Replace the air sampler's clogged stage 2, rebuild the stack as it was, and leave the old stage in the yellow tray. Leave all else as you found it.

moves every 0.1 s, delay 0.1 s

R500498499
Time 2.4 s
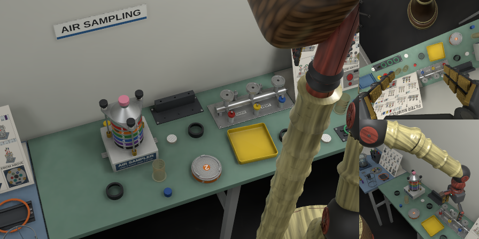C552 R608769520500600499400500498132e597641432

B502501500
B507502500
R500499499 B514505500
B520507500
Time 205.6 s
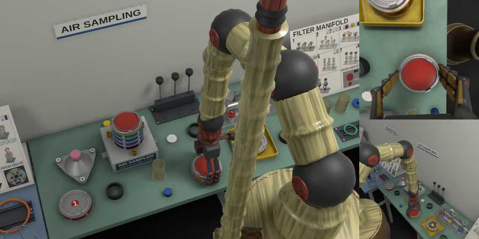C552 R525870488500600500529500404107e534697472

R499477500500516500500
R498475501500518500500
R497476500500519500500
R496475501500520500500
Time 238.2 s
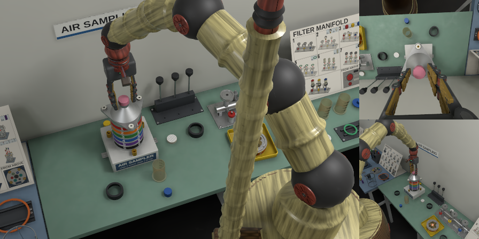C552 R455805513500600500406500465051e512668453

R501498499
hold
hold
hold
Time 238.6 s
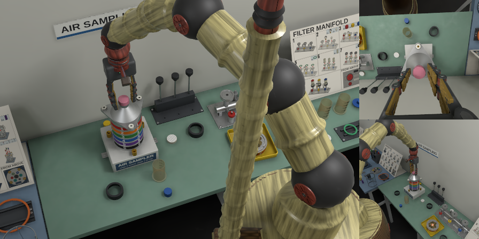C552 R455805513500600500406500465050e512668453

hold
hold
hold
hold
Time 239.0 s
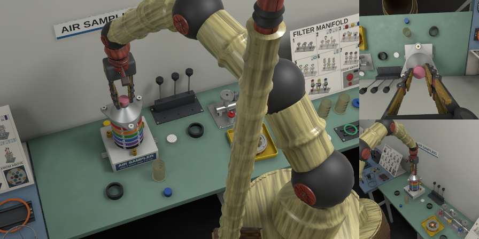C552 R455805513500600500406500465034e512668453

hold
hold
R502496499
R502494499
R501493499
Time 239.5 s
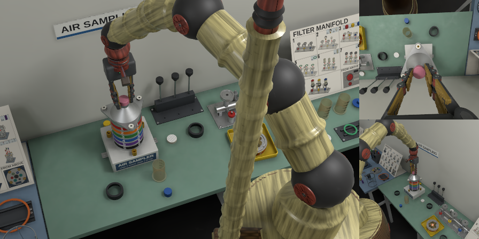C552 R455805513500600500406500465034e512668453

hold
hold
hold
R501498499
R501500499
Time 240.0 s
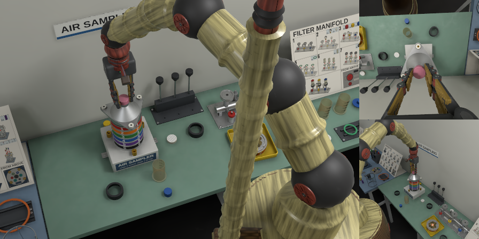C552 R455804513500600500406500465034e512668453

hold
R502500498
hold
hold
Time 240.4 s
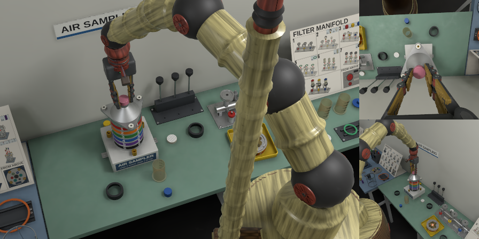C552 R455805513500600500406500465034e512668453

R501498499
hold
R501498499501500500516
hold
hold
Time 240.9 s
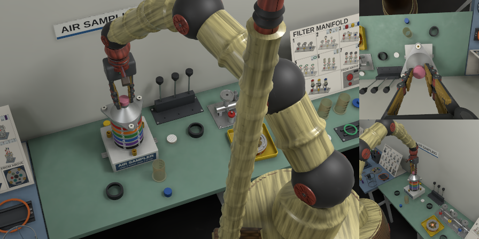C552 R455805513500600500406500465034e512668453

R501498499
hold
hold
hold
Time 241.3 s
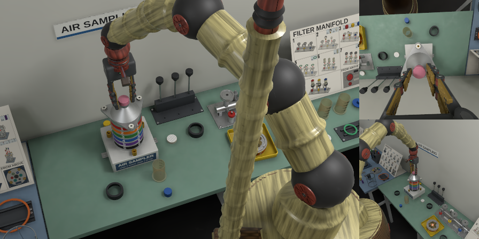C552 R455805513500600500406500465048e512668453

hold
R501488499
R502476499500500500492
R503460501501500501500
